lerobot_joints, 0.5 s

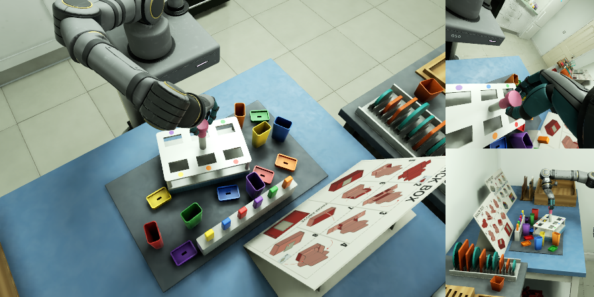R joints -119 -66 -93 74 -29 98 -96, 463 -61 196, 0 0 -100, -38 93 0, 30, tips 13 16 105, 18 60 106, 3 56 106. Torso joints 546. Base. Camera 817 -258 785, -40 29 -87, 56 83 2
{"j1.pos": -119.0, "j2.pos": -66.3, "j3.pos": -93.3, "j4.pos": 73.6, "j5.pos": -29.3, "j6.pos": 98.4, "j7.pos": -95.5, "grip.pos": 37, "thumb_x.pos": 12.6, "thumb_y.pos": 15.5, "thumb_z.pos": 104.7, "index_x.pos": 17.7, "index_y.pos": 60.2, "index_z.pos": 105.5, "middle_x.pos": 3.3, "middle_y.pos": 55.7, "middle_z.pos": 105.6, "t1.pos": 545.7, "forward.pos": 0.0, "left.pos": 0.0, "turn_left.pos": 0.0}

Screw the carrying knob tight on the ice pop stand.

{"j1.pos": -110.8, "j2.pos": -63.5, "j3.pos": -92.5, "j4.pos": 82.6, "j5.pos": -26.7, "j6.pos": 85.7, "j7.pos": -82.8, "grip.pos": 13, "thumb_x.pos": 14.9, "thumb_y.pos": 41.0, "thumb_z.pos": 97.4, "index_x.pos": 17.2, "index_y.pos": 41.8, "index_z.pos": 100.4, "middle_x.pos": 4.2, "middle_y.pos": 47.8, "middle_z.pos": 101.8, "t1.pos": 545.7, "forward.pos": -0.1, "left.pos": 0.0, "turn_left.pos": 0.0}
